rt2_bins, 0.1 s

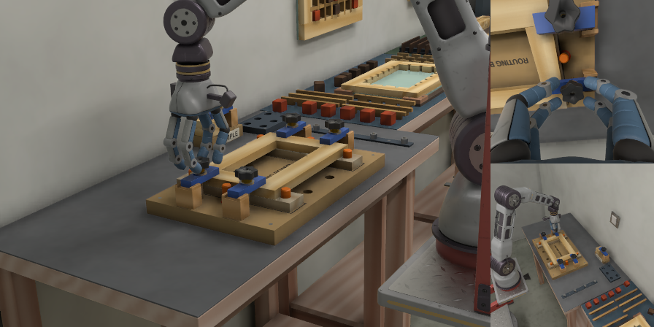R 762 207 76, 0 0 -100, 8 100 0, 36, tips 19 -26 146, 18 26 146, -18 26 146, -18 -26 146. Base. Camera -60 1215 531, 55 -77 -34, -82 -57 -5

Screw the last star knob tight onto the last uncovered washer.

0 128 128 128 128 128 172 183 128 128 128 128 128 128 128 128 128 128 128 128 128 128 128
